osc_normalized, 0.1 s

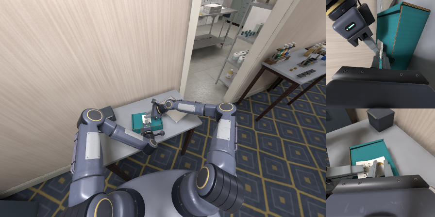R 580 1 85, 22 76 -61, 97 -25 3, 18. L 519 4 85, 94 0 -34, -34 1 -94, 6. Base. Head -12 50. Camera 48 -16 791, 62 -13 -77, -20 -98 0

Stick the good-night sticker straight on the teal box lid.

[0.000, 0.000, 0.000, 0.000, 0.000, 0.000, 0.67, -0.010, 0.001, -0.005, 0.000, 0.000, 0.000, 0.85, 0.000, 0.000, 0.000, 0.000, 0.000]
